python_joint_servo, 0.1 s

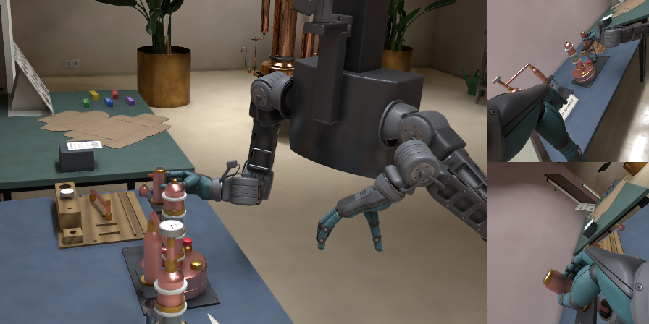R joints -9 13 -32 128 -82 -93 160, 436 -272 217, 95 -32 0, -32 -95 -6, 29, tips 15 23 124, 23 67 125, 7 68 125, -10 43 56. L joints 4 57 16 131 89 -91 -18, 390 300 257, 0 0 -100, -58 82 0, 96, tips 15 12 123, 21 -106 124, 4 -106 125, -13 -107 122. Torso joints 273. Base. Camera 1390 920 851, -68 -64 -35, -70 71 5
right.servo_j([-0.164, 0.236, -0.561, 2.242, -1.435, -1.621, 2.790])
right.gripper.move(0.029)
right.move_thumb(0.015, 0.023, 0.124)
right.move_index(0.023, 0.067, 0.125)
right.move_middle(0.007, 0.068, 0.125)
right.move_ring(-0.010, 0.043, 0.056)
left.servo_j([0.072, 1.001, 0.284, 2.287, 1.546, -1.580, -0.309])
left.gripper.move(0.096)
left.move_thumb(0.015, 0.012, 0.123)
left.move_index(0.021, -0.106, 0.124)
left.move_middle(0.004, -0.106, 0.125)
left.move_ring(-0.013, -0.107, 0.122)
torso.move(0.273)
base.move(0.000, 0.000, 0.000)

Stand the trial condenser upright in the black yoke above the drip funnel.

right.servo_j([-0.165, 0.235, -0.561, 2.240, -1.434, -1.621, 2.792])
right.gripper.move(0.015)
right.move_thumb(0.016, 0.032, 0.122)
right.move_index(0.023, 0.062, 0.124)
right.move_middle(0.006, 0.063, 0.123)
